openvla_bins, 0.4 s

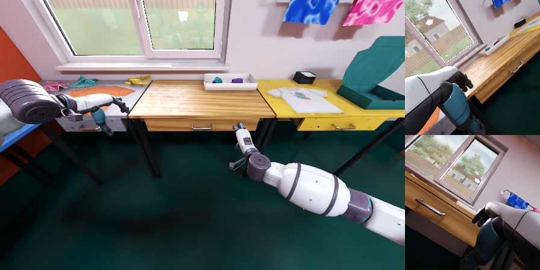R 189 17 762, -4 1 100, -3 -100 1, 100, tips 21 -2 153, 30 118 155, 5 118 155. L -363 -63 578, 7 51 86, -25 84 -48, 100, tips 21 3 154, 30 -118 155, 5 -118 155. Base. Head 0 42. Camera 1220, 0 -74 -67

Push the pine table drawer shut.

144 121 77 112 123 121 215 128 128 128 128 128 128 128 128 128 128 128 128 128 128 128 214 128 128 128 128 128 128 128 128 128 128 128 128 128 128
